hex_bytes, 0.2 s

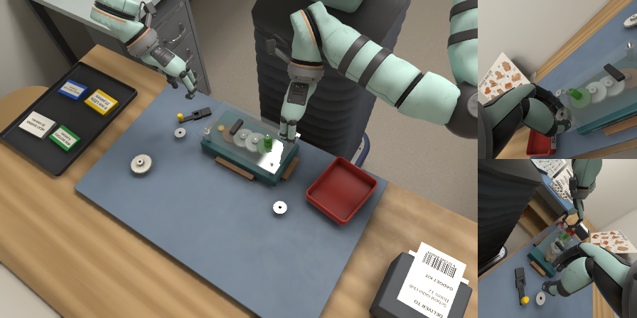R -183 599 531, 0 100 0, 83 0 -55, 30, tips 13 18 105, 18 61 106, 3 61 106. L 46 625 424, 0 100 0, 29 0 96, 21, tips 13 -23 104, 18 -57 106, 4 -56 105. Base. Camera 1558, -8 86 50, 100 10 0

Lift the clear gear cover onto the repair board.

7FF9AA822800800800AFE80180F7F480080080080080C7FA7107ED7DB8027FC961ED8800800800800800800800800800800800800
